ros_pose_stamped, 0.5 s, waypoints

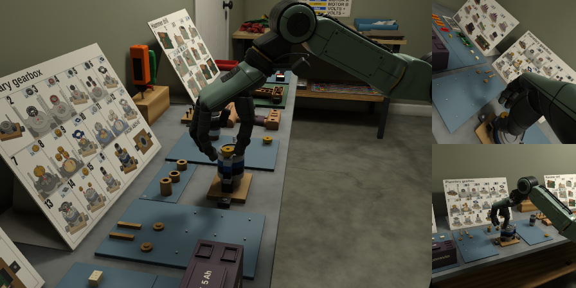R 596 -15 109, -1 0 -100, 100 -7 -1, 32, tips 15 27 149, 30 78 150, 8 79 150, -13 48 80. Camera 753 660 437, -19 -89 -42, -98 21 0
pose: {position: {x: 0.5957, y: -0.0146, z: 0.1093}, orientation: {x: -0.733, y: -0.681, z: 0.001, w: 0.003}}
gripper: {position: 0.0323}
thumb: {thumb_x: 0.0146, thumb_y: 0.0271, thumb_z: 0.1494}
index: {index_x: 0.0304, index_y: 0.0784, index_z: 0.1497}
middle: {middle_x: 0.0078, middle_y: 0.0787, middle_z: 0.1500}
ring: {ring_x: -0.0132, ring_y: 0.0483, ring_z: 0.0801}

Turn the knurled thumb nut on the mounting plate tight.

pose: {position: {x: 0.5895, y: -0.0486, z: 0.1096}, orientation: {x: -0.733, y: -0.680, z: 0.000, w: 0.001}}
gripper: {position: 0.0259}
thumb: {thumb_x: 0.0193, thumb_y: 0.0337, thumb_z: 0.1486}
index: {index_x: 0.0304, index_y: 0.0781, index_z: 0.1496}
middle: {middle_x: 0.0077, middle_y: 0.0789, middle_z: 0.1497}
ring: {ring_x: -0.0132, ring_y: 0.0483, ring_z: 0.0802}
